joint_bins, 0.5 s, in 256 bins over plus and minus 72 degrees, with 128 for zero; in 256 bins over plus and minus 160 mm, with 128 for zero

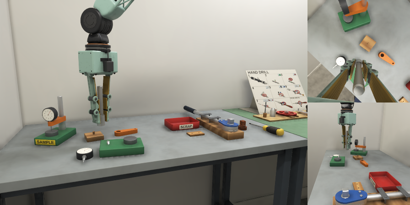R joints 35 55 78 -1 47 -163, 798 -544 121, 1 -2 -100, -79 -62 0, 29. Torso joints 224. Camera 835 293 317, -28 -94 -18, -96 29 -1

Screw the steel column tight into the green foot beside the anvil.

124 125 143 128 116 119 0 128
